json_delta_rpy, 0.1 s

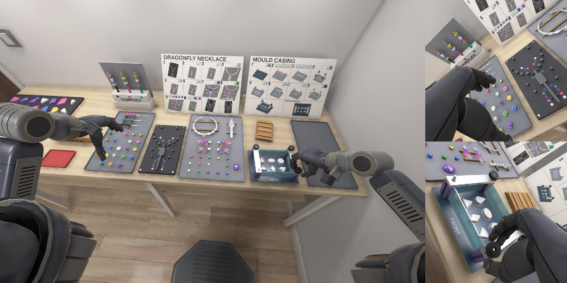R 438 -301 84, 0 -1 -100, 81 59 -1, 28, tips 15 25 124, 24 68 125, 6 68 125, -10 41 66, -21 39 59. L 404 368 230, 0 0 -100, -100 0 0, 96, tips 15 12 123, 21 -106 124, 4 -106 125, -13 -107 122, -28 -104 102. Base. Camera 107 7 664, 60 5 -80, 9 -100 0

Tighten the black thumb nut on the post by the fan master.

{"right": {"position": {"x": -0.4, "y": -0.5, "z": 0.1}, "rotation": {"roll": 0.1, "pitch": 0.1, "yaw": 10.6}}}
